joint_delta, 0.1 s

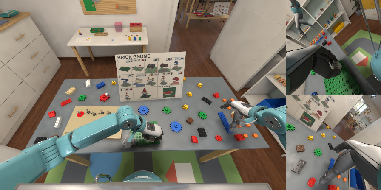R joints -13 45 15 127 34 -73 26, 389 -400 146, 0 0 -100, 99 -15 0, 96, tips 15 -12 123, 21 106 124, 4 106 125. L joints 35 19 -65 106 46 -66 -20, 321 -45 63, 0 0 -100, -5 100 0, 24, tips 15 -27 124, 24 -66 125, 6 -66 125. Torso joints 324. Base. Head 0 52. Camera 138 0 633, 62 0 -78, 0 -100 0

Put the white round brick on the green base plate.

Rt500500500i500500500 L513466495474501491504485t501483495i499509498m500509497 B500500500
